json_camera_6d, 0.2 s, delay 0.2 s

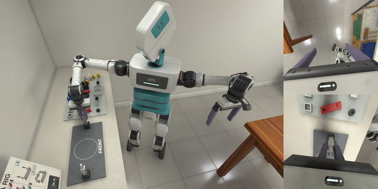R -414 168 1085, -4 74 67, 97 -13 21, 22. L 426 143 825, -4 74 67, -96 15 -22, 128. Base. Camera 989, 4 -74 -67
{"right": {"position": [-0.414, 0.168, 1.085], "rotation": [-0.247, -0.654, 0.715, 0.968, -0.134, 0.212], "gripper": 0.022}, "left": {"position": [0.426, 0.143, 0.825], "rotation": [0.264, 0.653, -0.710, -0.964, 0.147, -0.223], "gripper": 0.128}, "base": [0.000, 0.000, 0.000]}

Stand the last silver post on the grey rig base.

{"right": {"position": [-0.415, 0.186, 1.101], "rotation": [-0.247, -0.654, 0.715, 0.968, -0.134, 0.212], "gripper": 0.000}, "left": {"position": [0.426, 0.143, 0.825], "rotation": [0.264, 0.653, -0.710, -0.964, 0.147, -0.223], "gripper": 0.128}, "base": [0.000, 0.000, 0.000]}
